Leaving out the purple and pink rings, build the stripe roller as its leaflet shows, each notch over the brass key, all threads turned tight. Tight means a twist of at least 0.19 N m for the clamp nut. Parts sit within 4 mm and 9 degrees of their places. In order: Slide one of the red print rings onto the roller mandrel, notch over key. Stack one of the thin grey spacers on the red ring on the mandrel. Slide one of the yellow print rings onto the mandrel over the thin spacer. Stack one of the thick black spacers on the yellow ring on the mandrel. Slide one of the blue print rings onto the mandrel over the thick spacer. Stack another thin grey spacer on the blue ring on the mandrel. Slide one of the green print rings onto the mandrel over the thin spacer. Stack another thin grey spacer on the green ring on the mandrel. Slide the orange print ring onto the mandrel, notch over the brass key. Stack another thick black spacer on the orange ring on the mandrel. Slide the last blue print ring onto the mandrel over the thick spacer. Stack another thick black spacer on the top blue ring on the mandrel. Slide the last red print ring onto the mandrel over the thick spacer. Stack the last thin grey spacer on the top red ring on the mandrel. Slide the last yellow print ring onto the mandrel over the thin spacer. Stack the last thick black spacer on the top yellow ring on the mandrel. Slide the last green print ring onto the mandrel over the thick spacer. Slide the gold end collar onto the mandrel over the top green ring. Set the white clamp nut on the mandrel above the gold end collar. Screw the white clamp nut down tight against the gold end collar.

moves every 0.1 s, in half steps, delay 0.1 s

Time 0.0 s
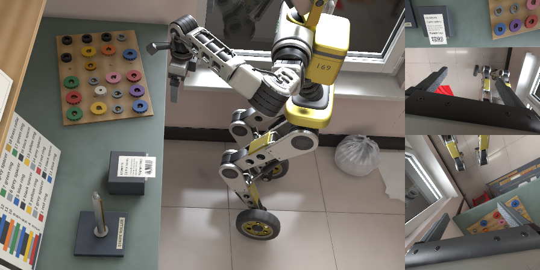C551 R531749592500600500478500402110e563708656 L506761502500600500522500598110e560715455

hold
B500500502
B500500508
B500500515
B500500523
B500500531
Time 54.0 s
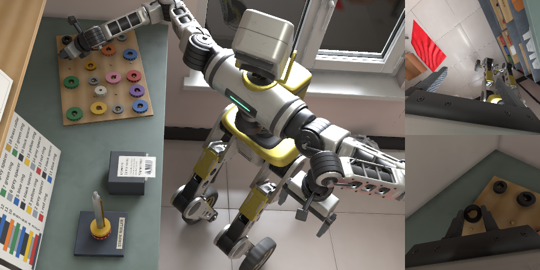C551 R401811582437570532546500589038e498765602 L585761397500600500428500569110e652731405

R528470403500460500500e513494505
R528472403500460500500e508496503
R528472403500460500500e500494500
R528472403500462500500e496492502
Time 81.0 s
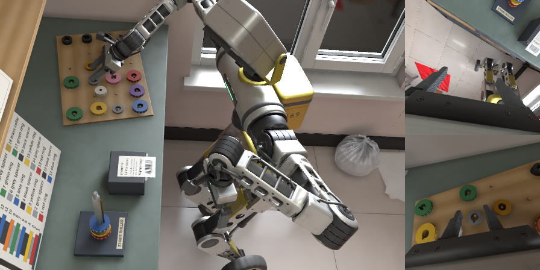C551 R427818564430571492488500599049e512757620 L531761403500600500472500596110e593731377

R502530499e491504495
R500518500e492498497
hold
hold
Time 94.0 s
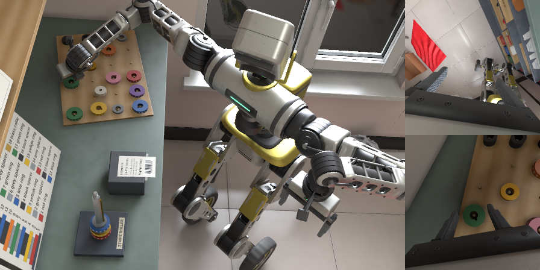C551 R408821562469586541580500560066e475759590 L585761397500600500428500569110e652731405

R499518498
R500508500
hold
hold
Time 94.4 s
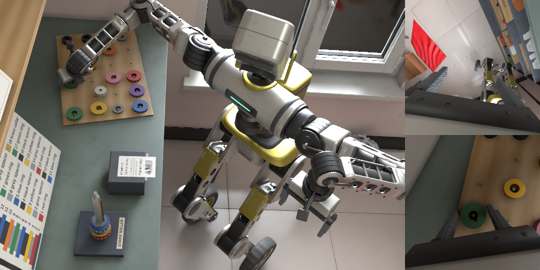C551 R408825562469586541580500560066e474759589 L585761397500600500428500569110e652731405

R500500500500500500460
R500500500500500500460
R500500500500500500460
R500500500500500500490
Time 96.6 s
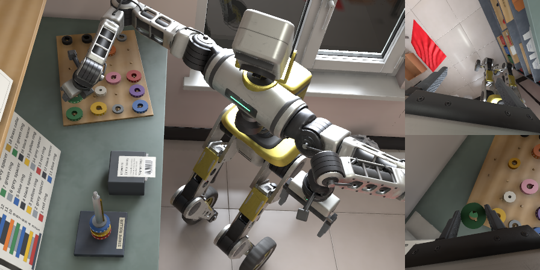C551 R421798520462586535567500574054e459749573 L585761397500600500428500569110e652731405

R531462395500488500500
R529462396500488500500
R530462398499488498500
R530462398499486498500
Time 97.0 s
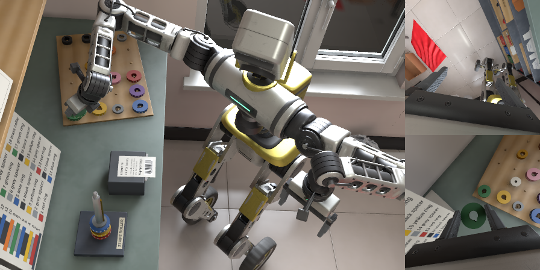C551 R428789495459586531559500580054e450738550 L585761397500600500428500569110e652731405

R532462397498486501500e495450408
R532462397498486501500e507436405
R530460398498488501500e516438406
R530462398500488500500e520456404
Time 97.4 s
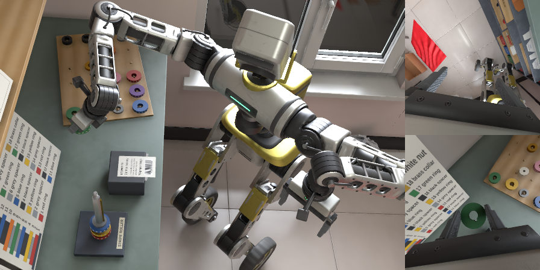C551 R435781473456586526551500586054e451727530 L585761397500600500428500569110e652731405

R529462396500486500500e528460408
R531462395500486500500e535460409
R530460398498486501500e538470412
R530462398498486501500e540482415
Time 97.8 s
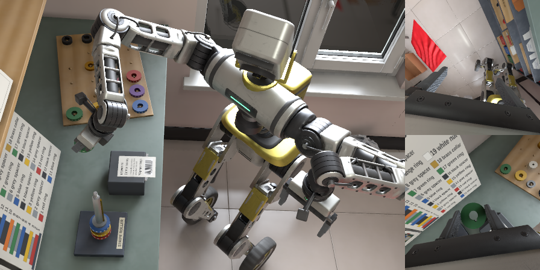C551 R441773453454586523544500590054e455720515 L585761397500600500428500569110e652731405

R529464396500486500500
R531466395500488500500
R531476400498490501500
R528484408498490501500
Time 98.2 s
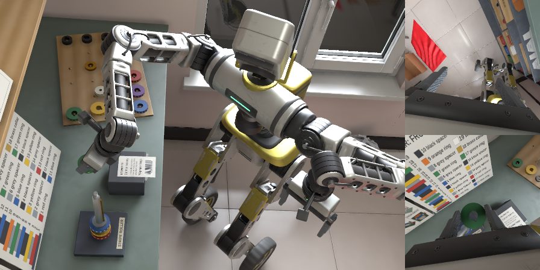C551 R448766431452586519536500593054e465718495 L585761397500600500428500569110e652731405

R522496425500492500500
R517502443498494501500
R509506461
R507504475
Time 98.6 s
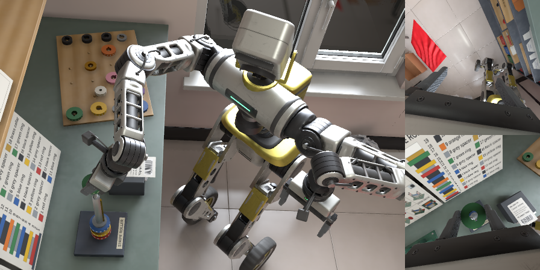C551 R452765416451586515531500595054e476721481 L585761397500600500428500569110e652731405

R503502486
R501502491
hold
hold
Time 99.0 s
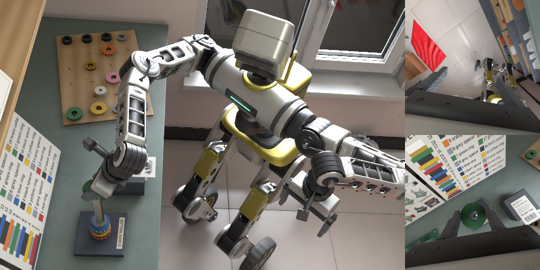C551 R453766413451586515531501595054e479723477 L585761397500600500428500569110e652731405

R500498500
hold
R500502500
R503518501502498499500
R504534500
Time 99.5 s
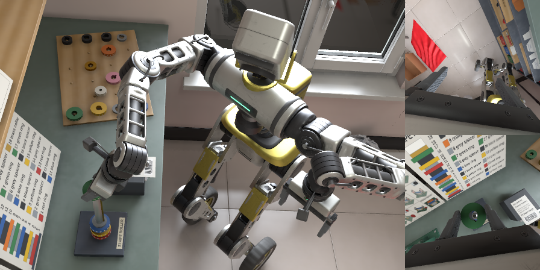C551 R453766413451586515531501595054e479723477 L585761397500600500428500569110e652731405

R503538501
R500534500
R500528500
R500526500
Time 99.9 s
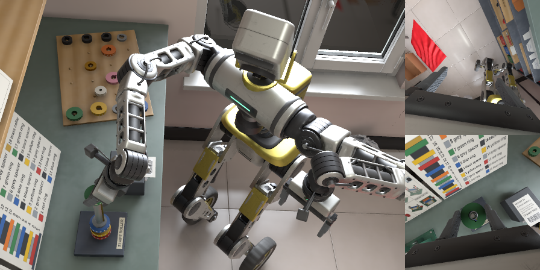C551 R453774414451586515530500595054e477726477 L585761397500600500428500569110e652731405

R500522500
R500516500
R500508500
hold
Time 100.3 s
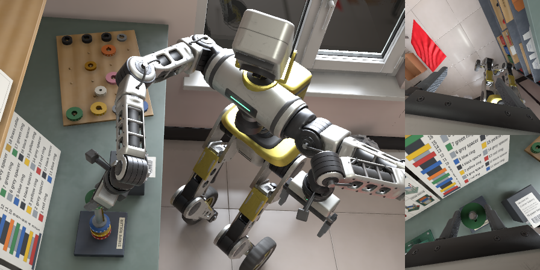C551 R454778413451586515530500595054e476728477 L585761397500600500428500569110e652731405

hold
hold
R500524500
R500552500
R500580500
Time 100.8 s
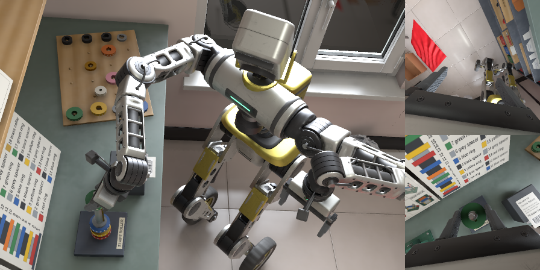C551 R454781414451586515530500595054e475730477 L585761397500600500428500569110e652731405

R501592502
R501588502
R500572500
R500550500
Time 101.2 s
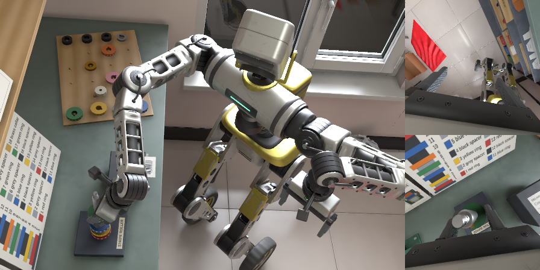C551 R454797414451586515530500595054e474737476 L585761397500600500428500569110e652731405

R499532503503500501511
R501514502
R500504500500500500500
hold
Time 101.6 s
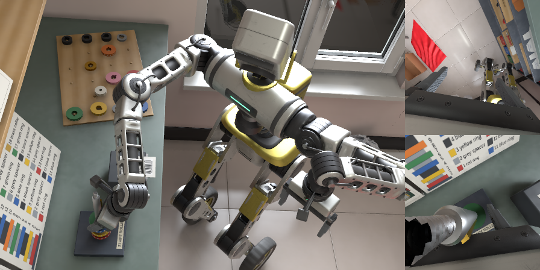C551 R454805414451585516530499595065e474741475 L585761397500600500428500569110e652731405

hold
hold
R521490493
R543480488
R555476485500498500500
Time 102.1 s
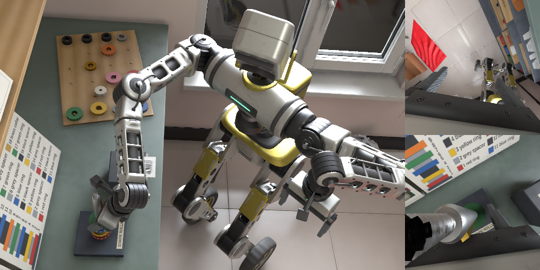C551 R456804413451586516530500595065e475740474 L585761397500600500428500569110e652731405

R550478494
R533480521500494500500
R514484553500490500484
R494488581499488498500
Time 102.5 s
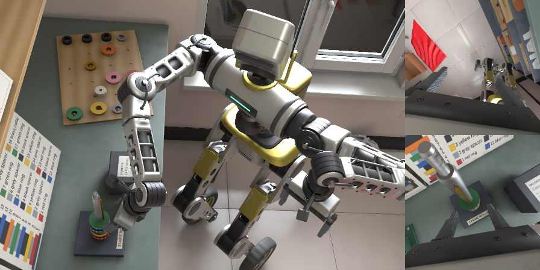C551 R465800413450585515528500596065e476737474 L585761397500600500428500569110e652731405

R483490597499486498500e434458585
R475492604500486500500e438462594
R474496607500486500500e444470598
R473498605502484499500
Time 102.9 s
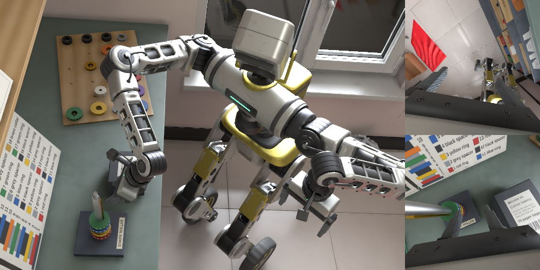C551 R462797432449586509518501598049e463728491 L585761397500600500428500569110e652731405

R473496605502484499500
R473494603502486499500
R475494600502486499500
R478496586502488499500
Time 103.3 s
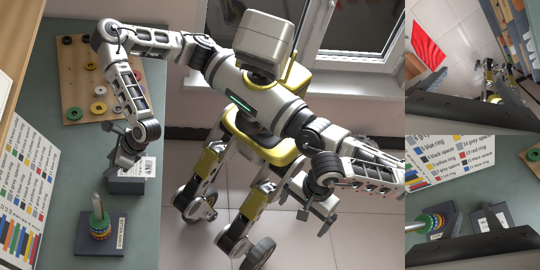C551 R456796454448586503506500600049e454725513 L585761397500600500428500569110e652731405

R484498568500490500500
R487498547500494500500
R493498529500496500500
R497500512
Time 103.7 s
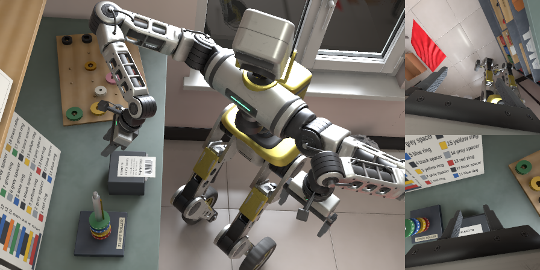C551 R453796469449586499498501600049e450727532 L585761397500600500428500569110e652731405

hold
hold
R500500500
B500500499
